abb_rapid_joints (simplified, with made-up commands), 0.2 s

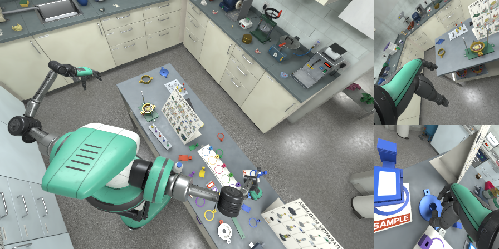R joints 23 103 -74 77 75 -44 111, 179 -774 35, 7 5 -100, -39 -92 -7, 19, tips 17 23 106, 17 71 108, 6 43 74, -10 40 66, -21 39 59. L joints 34 80 -9 103 91 -77 -7, 465 400 325, 1 0 -100, -92 39 0, 95, tips 15 9 124, 23 -101 126, 6 -102 126, -10 -40 66, -22 -40 59. Torso joints 331. Base. Camera -92 -275 1214, 46 3 -88, 27 -96 10
T_ROB_R: MoveAbsJ [23.4,103.3,-74.3,76.9,75.2,-43.5,111.2], v10, fine, tool0;
T_ROB_R: g_MoveTo 18.6;
T_ROB_R: Set_thumb [16.6,23.4,106.3];
T_ROB_R: Set_index [16.9,70.9,108.1];
T_ROB_R: Set_middle [6.3,43.3,74.4];
T_ROB_R: Set_ring [-10.0,40.2,65.7];
T_ROB_R: Set_little [-21.5,38.8,59.4];
T_ROB_L: MoveAbsJ [34.2,80.0,-8.8,103.2,90.7,-77.2,-6.6], v10, fine, tool0;
T_ROB_L: g_MoveTo 95.3;
T_ROB_L: Set_thumb [14.8,8.9,124.0];
T_ROB_L: Set_index [23.3,-100.8,125.9];
T_ROB_L: Set_middle [6.2,-102.0,125.8];
T_ROB_L: Set_ring [-10.1,-40.0,65.7];
T_ROB_L: Set_little [-21.7,-39.5,59.4];
Set_torso [330.8];
Set_base [0.0,0.0,0.0];

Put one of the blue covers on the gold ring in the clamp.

T_ROB_R: MoveAbsJ [22.8,100.0,-74.2,74.3,73.7,-43.7,112.4], v100, fine, tool0;
T_ROB_R: g_MoveTo 19.2;
T_ROB_R: Set_thumb [17.3,23.3,106.3];
T_ROB_R: Set_index [16.9,71.0,108.1];
T_ROB_R: Set_middle [6.2,44.0,73.9];
T_ROB_R: Set_ring [-10.1,40.2,65.8];
T_ROB_R: Set_little [-20.9,38.8,59.2];
T_ROB_L: MoveAbsJ [34.3,79.9,-8.9,103.1,90.6,-77.3,-6.6], v10, fine, tool0;
T_ROB_L: g_MoveTo 95.2;
T_ROB_L: Set_thumb [14.8,9.0,124.3];
T_ROB_L: Set_index [23.3,-101.9,125.9];
T_ROB_L: Set_middle [6.1,-102.2,125.7];
T_ROB_L: Set_ring [-10.1,-39.9,65.7];
T_ROB_L: Set_little [-21.8,-39.7,58.9];
Set_base [0.0,-0.1,0.0];
